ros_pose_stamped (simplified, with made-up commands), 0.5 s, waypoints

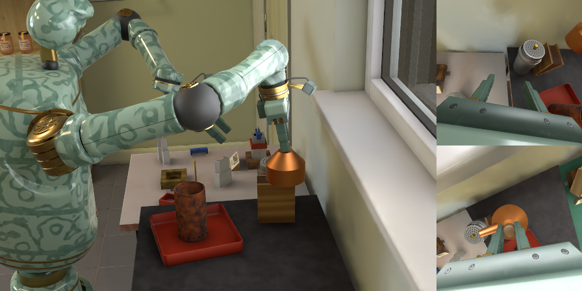R 603 -203 256, 15 -8 -98, -40 -92 1, 23. L 530 77 186, 62 -33 -71, -47 -88 0, 61. Base. Camera 90 -1549 885, 23 89 -40, 96 -27 -5
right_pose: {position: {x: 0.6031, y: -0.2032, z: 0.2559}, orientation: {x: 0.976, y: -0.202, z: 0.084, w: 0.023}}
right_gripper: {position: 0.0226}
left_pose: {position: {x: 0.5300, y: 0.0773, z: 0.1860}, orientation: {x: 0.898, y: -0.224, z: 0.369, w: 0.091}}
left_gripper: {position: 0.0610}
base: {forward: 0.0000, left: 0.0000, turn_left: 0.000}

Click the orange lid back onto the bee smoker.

right_pose: {position: {x: 0.6263, y: -0.0851, z: 0.2809}, orientation: {x: 0.976, y: -0.201, z: 0.086, w: 0.022}}
right_gripper: {position: 0.0000}
left_pose: {position: {x: 0.5300, y: 0.0773, z: 0.1855}, orientation: {x: 0.898, y: -0.220, z: 0.370, w: 0.090}}
base: {forward: 0.0003, left: 0.0002, turn_left: 0.000}
